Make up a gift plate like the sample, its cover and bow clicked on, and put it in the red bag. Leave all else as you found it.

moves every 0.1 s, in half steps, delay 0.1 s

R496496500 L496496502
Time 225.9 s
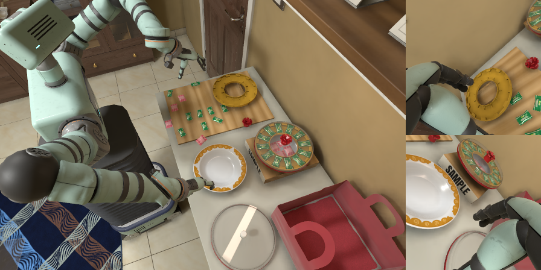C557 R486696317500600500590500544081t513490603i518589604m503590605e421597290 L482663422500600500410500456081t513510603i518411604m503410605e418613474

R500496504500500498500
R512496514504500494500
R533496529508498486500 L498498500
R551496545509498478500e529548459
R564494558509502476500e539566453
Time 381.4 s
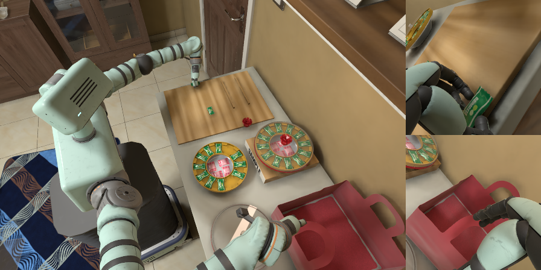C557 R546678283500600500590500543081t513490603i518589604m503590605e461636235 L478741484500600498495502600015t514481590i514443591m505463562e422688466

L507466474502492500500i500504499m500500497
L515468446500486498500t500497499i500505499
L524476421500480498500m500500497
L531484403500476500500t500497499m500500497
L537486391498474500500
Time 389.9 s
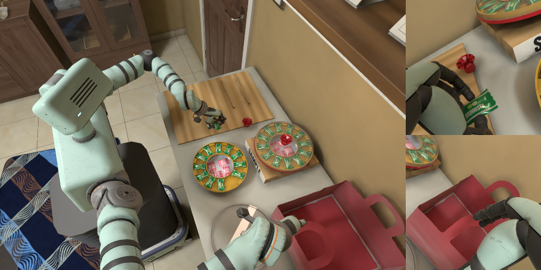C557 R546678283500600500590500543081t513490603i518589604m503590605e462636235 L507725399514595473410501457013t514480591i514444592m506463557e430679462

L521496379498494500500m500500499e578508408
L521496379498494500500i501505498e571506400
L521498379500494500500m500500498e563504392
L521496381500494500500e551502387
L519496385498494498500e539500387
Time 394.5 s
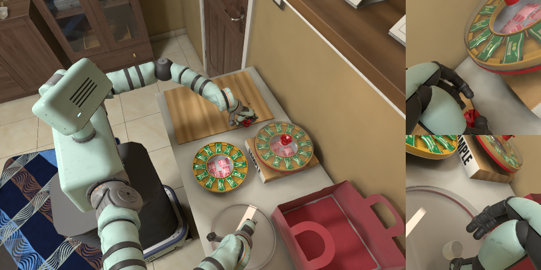C557 R526724291500600501564499577037t513514604i518564605m503564605e464640234 L537718400502600494406499467017t514481591i514440592m506463562e451671438

hold
R496496502
hold
R498496502
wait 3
Lt500502503i499497504m499500503
Lt501509510i500488511m499499517
Lt502521514i501478513m498481536
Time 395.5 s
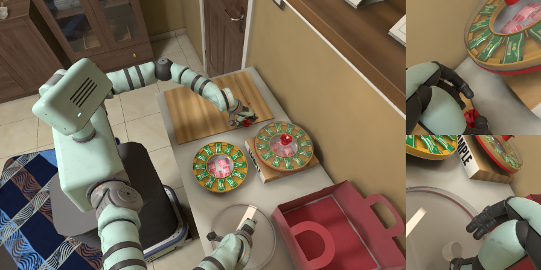C557 R526723291500600501564499577037t513514604i518564605m503564605e464640234 L537718400502600494406499467017t514481591i514439593m505463563e451671438

Lt501525510i502478508m498454539
Lt500521504i504483502m499454527
Lt498511500m500464510
Lt498506499m500481500
Lm500491499
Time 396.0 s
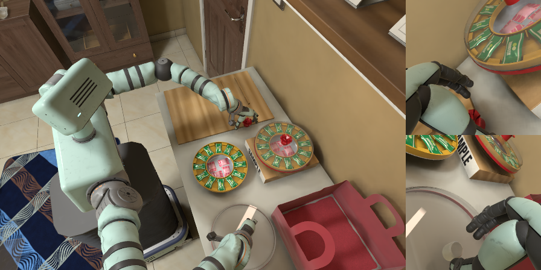C557 R526723291500600501564499577037t513514604i518564605m503564605e464640234 L537718400502600494406499467080t515508604i517412604m503419606e451671438

hold
R496498500 L498500506t499497501i500506501m500502500
R498512500498498502500 L507510532504504500500t500492501i500511501m500509500
R500526500 L516520560508506502500t500486501i500514501m500512500
R500528500 L518532566508508502500t500487501i500506500m500512500
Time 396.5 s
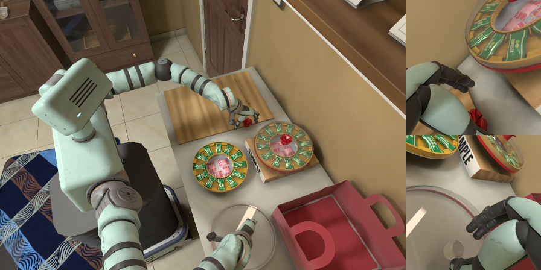C557 R526725291500600500563500578037t513514604i518564605m503564605e465641234 L538719403502600495405500468080t513508604i517417605m503414605e451672438

R498520502t500503500i500497500m500498500 L514536558506508500500t500496500i500504500m500505500
R496510500t500509500i500492500m500492500 L507522534504504500500t500496500i500502500m500505500
R496500500t500512500i500488500m500489500 L498504510t500496500i500504500m500501500
Rt500511500i500488500m500488500 Lt500499500i500501500m500502500
Rt500501500i500499500m500499500 Lt500497500i500502500m500501500
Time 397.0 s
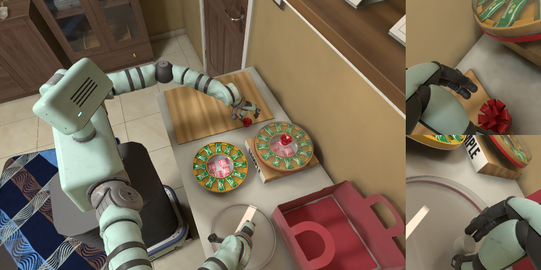C557 R526730291499600500563501578025t513521604i518558605m503558605e467643234 L541727415500600500404500473058t513496605i517426605m503425605e450676439

Rt500504499i500497499m500500499 Lt500492500i500506500m500504500
Rt501511497i500493497m500500499 Lt500499500i500501500m500501500
Rt501514496i499490497m500497499 Lt500502500i500498500
R498492500m500497499
R496466500t501514496i499489497m500495499 Li500498500
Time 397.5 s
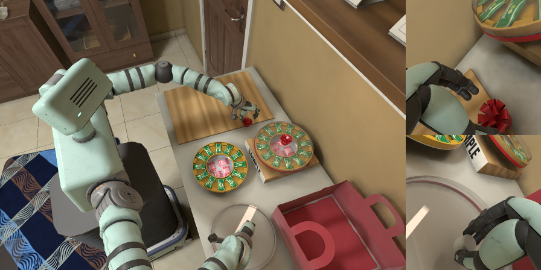C557 R526730291499600500563501578016t513526604i518554605m503554604e467643234 L541726415500600500404500472052t513492605i517429606m503427605e450676439

R496440506t502513496
R491426526
R481428551t502514496
R474452583
R467480611
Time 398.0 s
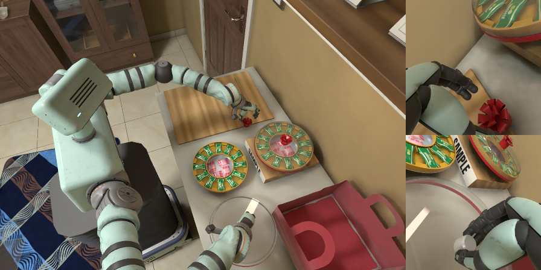C557 R524716296499600500563501578015t512526604i518554605m503553605e463638234 L541726415500600500404500472056t513495605i517427605m503427605e450676439

R465494621
R465498621
R463496621e595582545
R461496621e600576567
R463496617e594572586
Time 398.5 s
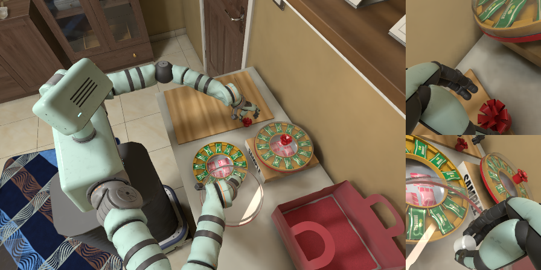C557 R516714328499600499563501578015t512526604i518554605m503553605e482655240 L541726415500600500404500472056t513495605i517427605m503427605e450676439

R465498609e583562594
R470502595
R474506575
R483502542
hold
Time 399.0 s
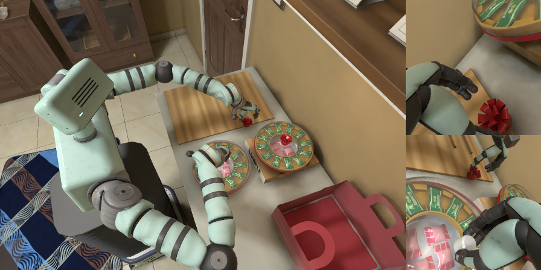C557 R508715356499600499563501578015t512526604i518554605m503553605e503670264 L541726415500600500404500472056t513495605i517427605m503427605e450676440

hold
hold
hold
hold
R498498502
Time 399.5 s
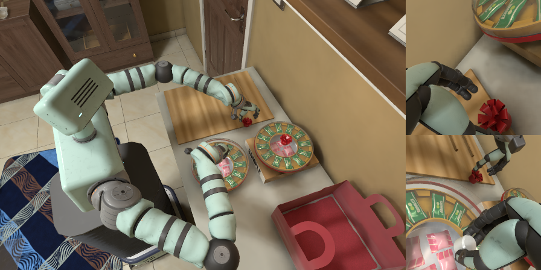C557 R507715358499600500563501578015t512526604i518554605m503553605e504670266 L541726415500600500404500472056t513495605i517427605m503427605e450676439

hold
hold
hold
R498502500 L498512500
R500510498500500498500 L498526502
R500514500 L496530502500502500500
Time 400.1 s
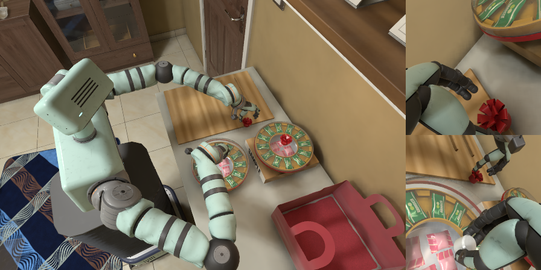C557 R507716358499600500563501578015t512526604i518554605m503553605e504671266 L541728415500600500404500472056t513495605i517427605m503427605e450677439

R498514500 L496530502
R496512500 L496526502
R496512500 L496520500t500498500i500502500m500503500
R498512500 L496512500t500493500i500508500m500508500
R498512500 Lt500489500i500511500m500512500
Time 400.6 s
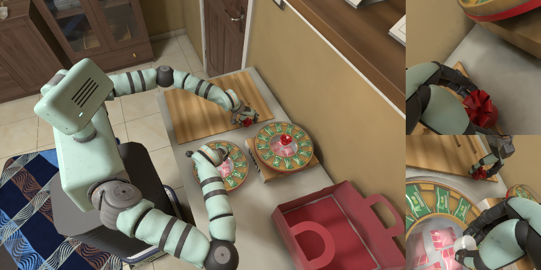C557 R507720358500600500563500578015t512526604i518554605m503553605e503674265 L541736415500600500404500473055t513495605i517427605m503427605e450681438

R496514502 Lt500489500i500511500m500512500
R496518502 Lt500490500i500512500m500512500
R496524500 Lt500490500i500506500m500505500
R498528500 Lt500497500i500506500m500505500
R498526500 Lt500498499i500503499m500501499
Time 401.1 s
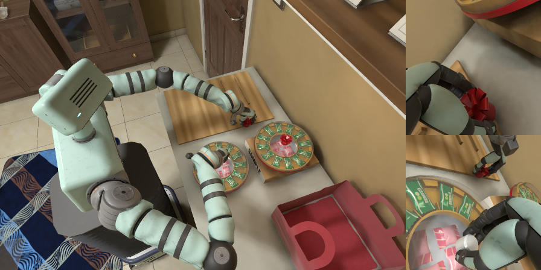C557 R507724358501600500563499578015t512526604i518553605m503553604e503676266 L541736415500600500404500473028t513482605i517441606m503443606e450682438

R500524500 Lt500492498i500508498m500504499
R500508500 Lt501484496i500510497m500505498
R500492498t502511497i500493498m500498499 Lt501484496
R500490498t500504499i500497499m500499500 Lt501484496i499510497m500506498
Rt499500500i500501500m500501500
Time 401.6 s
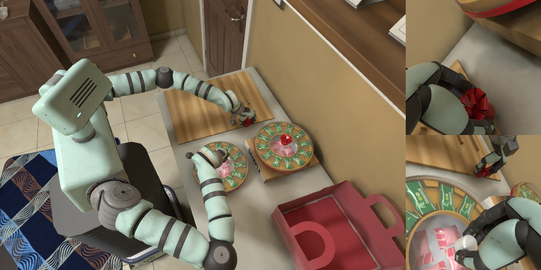C557 R507723358500600500563500578015t513525604i518553605m503552604e503676266 L541737415500600500404500473024t513480604i518443605m503444605e450682438

Rt499499500m500501500
Rt500498500i500502500m500502500
Rt500498500i500502500m500502500
Rt500494500i500506500m500506500
Rt500494500i500506500m500507500
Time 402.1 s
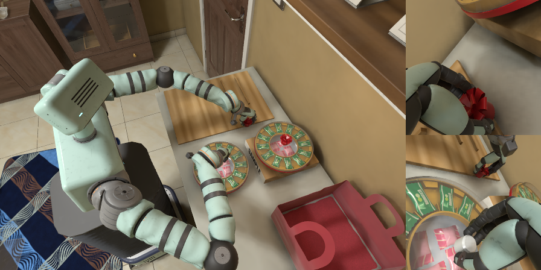C557 R507723358500600500563500578021t512523604i518557605m503555605e503675265 L541737415500600500404500473024t513480604i517443605m503444605e450682438

hold
Rt501497500
hold
Rm501501500
Rt500499500
hold
L496492500
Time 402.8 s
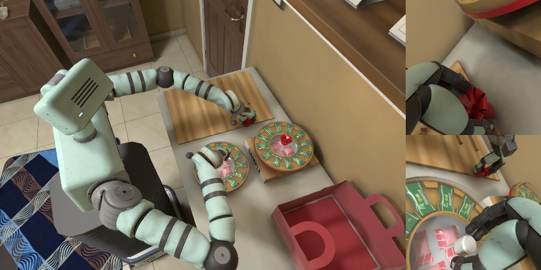C557 R507722358500600500563500578033t513517604i518562605m504562605e503675265 L541737415500600500404500473024t513480604i517443605m503444605e450682438

L496474496500504500500
L492456490502510500500e498474506
L475452467502516498500
R496494500 L458454439500522498500
R496478502 L448460417500528500500
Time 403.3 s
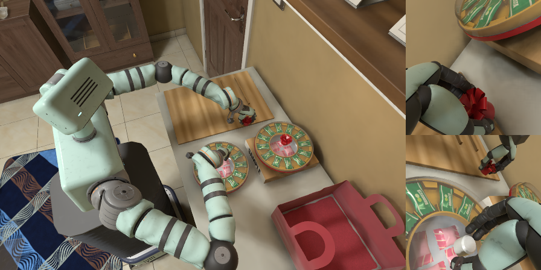C557 R507722358500600500563500578033t513516604i518562605m504562605e503675265 L538728409501600501402501483024t513480604i517443605m503444605e449677440

R498460496t500497500i500503500m500503500 L441460406500532500500
R499454470500494500500t500491500i500509500m500509500 L437462400500532500500
R500456438500488500500t500489500i500511500m500511500 L435462398500532500500
R500460406500484500500 L435460398500532500500e510478486
R501466386500482500500 L437460398500534500500e513476480
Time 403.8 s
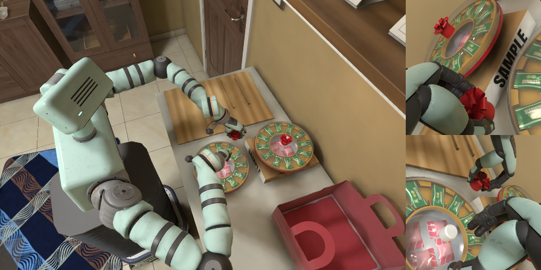C557 R508713348500600500558500582050t513508604i518571605m504571605e499667257 L522718383502600501401502512024t513480604i517443605m503444605e449672442

R501470382500480500500 L439464402500532500500
R501472386498480502500 L444474411500528500500
R501474402498484502500 L456498433498524500500
R502478422500486500500 L469520455498520500500
R503486456 L483518478498512500500
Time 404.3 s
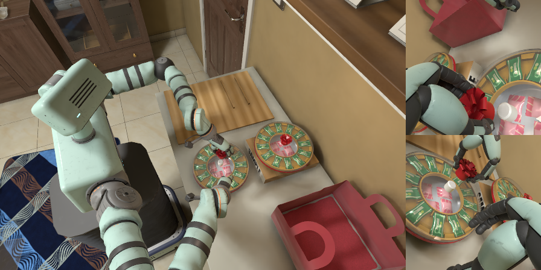C557 R508705318500600500543500590056t513505604i518573605m504574605e469642235 L508714359503600501408503538024t513480604i517443605m503444605e452668436

R502494486 L494504494
L498498500
L498496500500500500500
R496496500 L496496500
hold
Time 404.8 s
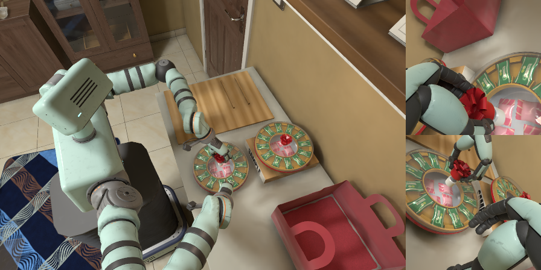C557 R509705314500600500541500591056t513505604i518573605m504574605e463638234 L507715357503600500409503541024t513480604i517443605m503444605e453670435

L496498502
L496498502m501507498
hold
hold
L498512500
L500524500498500500500
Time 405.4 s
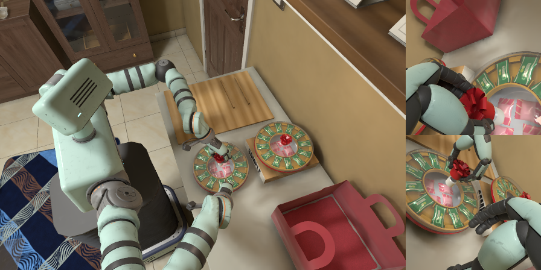C557 R509704314500600500541500591056t513505604i518573605m504574605e462638234 L507715358503600500409503541024t513480604i517443605m504444605e453670435

L500524500
L498516500t500489498i500508499m500505498
L496510500t500496499i500503499m500502499
Lt500501500i500499500m500499500
Lt500501500m500499500
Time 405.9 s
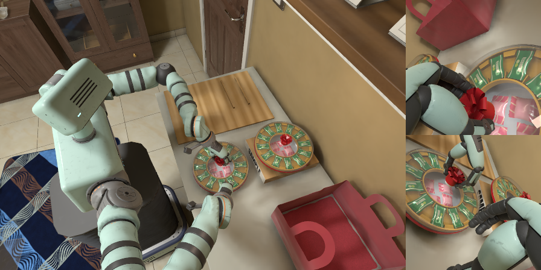C557 R509705314500600500541500591056t513505604i518573605m504574605e463638234 L507721357503600500409503541025t513481604i517443605m503444605e453675435

Lt500502500i500498500m500498500
Lt500502500i500498500m500498500
Lt500506500i500494500m500492500
Lt500512500i500488500m500487500
Li500488500m500487499
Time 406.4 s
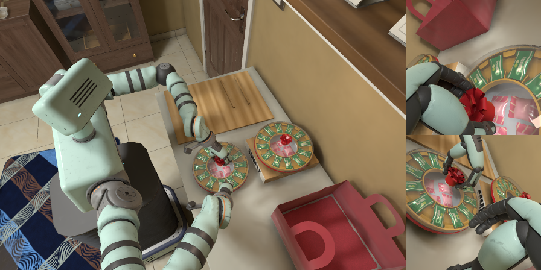C557 R509704314500600500541500591056t513505604i518573605m504574605e462638234 L507721357503600500409503541031t513484604i517439605m503440606e453675435

Lt500507500
Lm500496500
hold
hold
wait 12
L498484500
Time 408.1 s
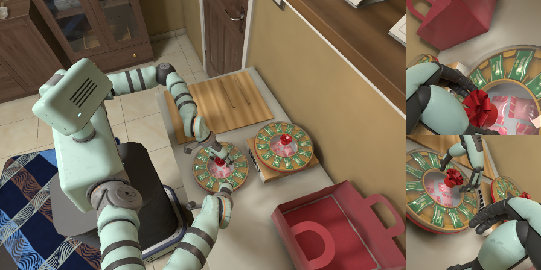C557 R509704314500600500541500591056t513505604i518573605m504574605e463638234 L507721357503600500409503541054t513494604i517428605m503427605e453675435

L498468500
L496464502
R496498506 L494464506
R495504536500506500500 L487468530
R496508572498512500500 L477474557
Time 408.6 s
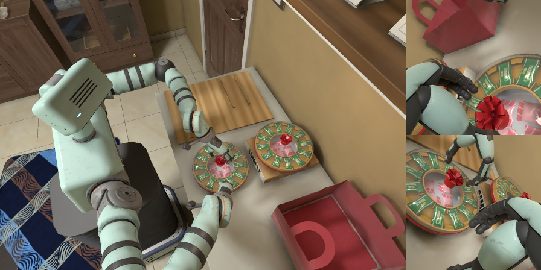C557 R509705316500600500542500591056t513505604i518573605m504574605e463638234 L507713358503600500409503541054t513494604i517428605m503427605e453670435

R497512600500516500500 L470478581
R497514614500520498500e622604559 L463480595500500502500
R495512618500522498500e618590587 L459478601500500504500
R493512612502520498500e601578605 L457478605
R493516596502516498500e575562600 L457478605
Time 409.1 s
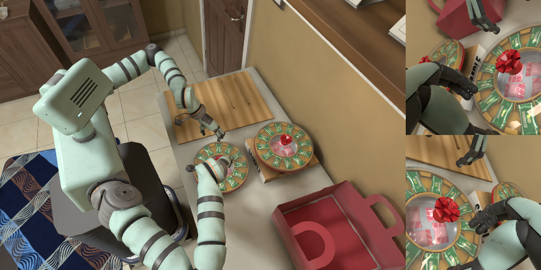C557 R509709344499600499557501582056t513505604i518573605m504574605e491660248 L498708382503600499409503541054t513494604i517428605m503427605e440666455

R492518576500514498500 L457480603502500504500
R493510542 L459480597
L462482589
L468482577
L474486563
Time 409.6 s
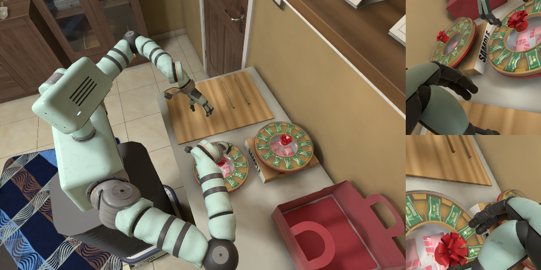C557 R508712358500600500563500578056t513505604i518573605m504574605e503670265 L487703409501600500409501541054t513494604i517428605m503427605e417662472

L485492536
L494496512500500502500
hold
hold
hold
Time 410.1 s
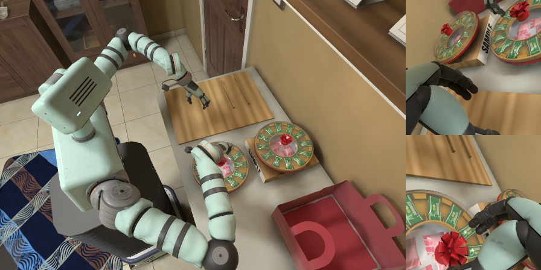C557 R508713357500600500563500578056t513505604i518573605m504574605e503670265 L485702416500600500409500541054t513494604i517428605m503427605e408661475

hold
L500498498
R498498498
hold
hold
hold
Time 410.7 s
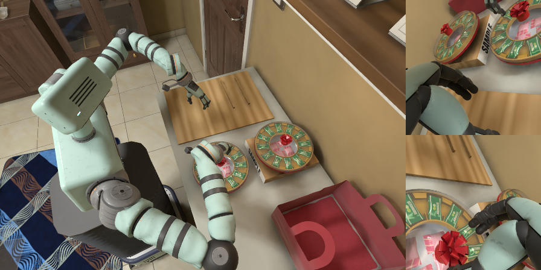C557 R508713357500600500563500578056t513505604i518573605m504574605e503670265 L485702416500600500409500541054t513494604i517428605m503427605e409661475

R498518500
R500538500502500502500
R500536500
R498524500
R498512498
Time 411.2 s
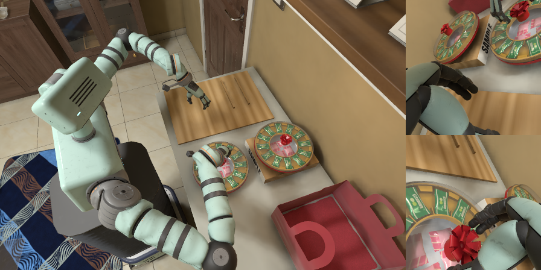C557 R508720357499600500563500578056t513505604i518573605m504574605e503674265 L485702416500600500409500541054t513494604i517428605m503427605e409661475

hold
R496498500
Rt500504500i500497500m500497500
Rt500510500i500492500m500492500
Rt500513500i500488500m500488500
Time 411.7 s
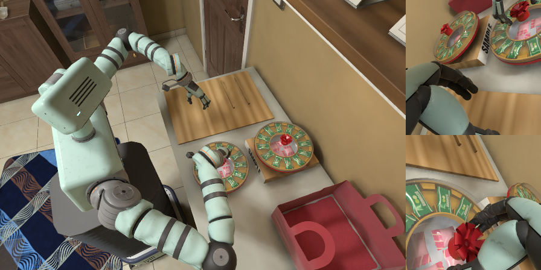C557 R508721357499600500563500578053t513506604i518572605m504572605e502676265 L485702416500600500409500541054t513494604i517428605m503427605e409661475

Rt500512500i500488500m500488500
Rt500511500i500488500m500489500
Rt500503499i500497499m499500500
Rt502516496i499489497m500498499
Rt504529490i499481494m500495498
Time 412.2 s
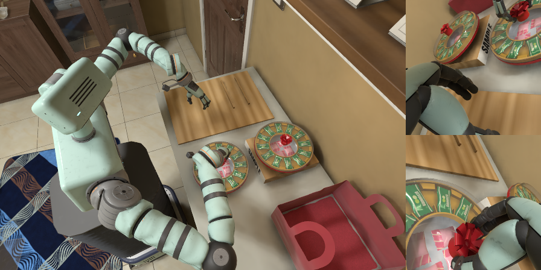C557 R508721357499600500563500578031t512517604i518561605m504560605e502676265 L485702416500600500409500541054t513494604i517428605m503427605e409661475

Rt504532488i499479493m500492497
R498508500t504531488i499476492m500490497
R498518500i498475492
R500522498
R500528498
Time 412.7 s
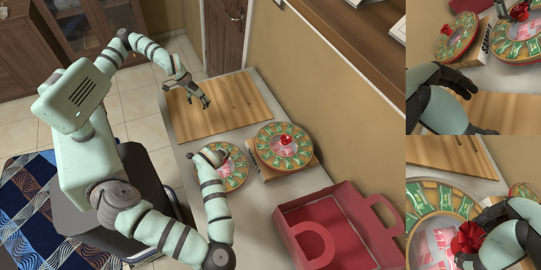C557 R508723357500600501563499578023t512523603i517559604m503557603e502677265 L485702416501600500409500541054t513494604i517428605m503427605e409661475

R500528498t504530488i501478493
R502524498
R502510498
R500494498
R500482500498500494500
